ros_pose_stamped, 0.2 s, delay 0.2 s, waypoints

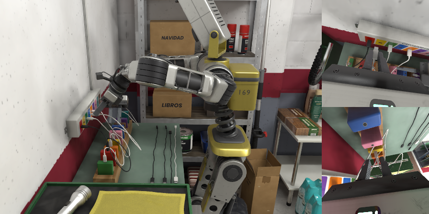R 486 3 169, -3 64 -77, -100 -4 0, 27. L 521 139 270, 64 3 -77, 4 -100 -1, 15. Base. Camera 197 1208 703, 6 -93 -35, -100 -6 0
right_pose: {position: {x: 0.4861, y: 0.0029, z: 0.1689}, orientation: {x: -0.679, y: 0.650, z: 0.246, w: 0.237}}
right_gripper: {position: 0.0273}
left_pose: {position: {x: 0.5206, y: 0.1394, z: 0.2697}, orientation: {x: -0.940, y: -0.018, z: -0.340, w: 0.010}}
left_gripper: {position: 0.0148}
base: {forward: 0.0000, left: 0.0000, turn_left: 0.000}

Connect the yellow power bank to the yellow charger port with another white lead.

right_pose: {position: {x: 0.4802, y: -0.0695, z: 0.2314}, orientation: {x: -0.690, y: 0.663, z: 0.209, w: 0.201}}
left_pose: {position: {x: 0.5367, y: 0.1247, z: 0.2285}, orientation: {x: -0.939, y: -0.024, z: -0.343, w: 0.010}}
left_gripper: {position: 0.0000}
base: {forward: 0.0000, left: -0.0001, turn_left: 0.000}
